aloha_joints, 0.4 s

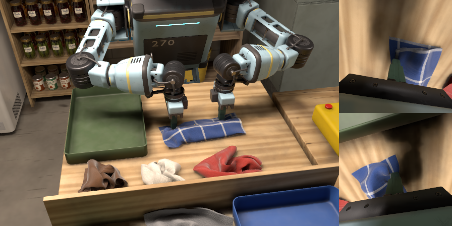R joints 110 23 -84 100 81 -94 -14, 487 -64 13, 1 -1 -100, -100 0 -1, 0. L joints 107 32 -81 110 81 -96 -14, 463 115 14, -1 0 -100, 100 0 -1, 0. Torso joints 367. Base. Camera 1441 -201 832, -78 10 -62, 14 99 -1
[1.870, 0.564, -1.412, 1.912, 1.416, -1.668, -0.248, 0.00, 1.918, 0.397, -1.465, 1.748, 1.407, -1.646, -0.237, 0.00, 0.367, 0.000, 0.000, 0.000]

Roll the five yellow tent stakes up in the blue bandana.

[1.888, 0.569, -1.419, 1.926, 1.434, -1.667, -0.235, 0.00, 1.923, 0.402, -1.460, 1.766, 1.416, -1.656, -0.221, 0.01, 0.368, 0.000, 0.000, 0.000]
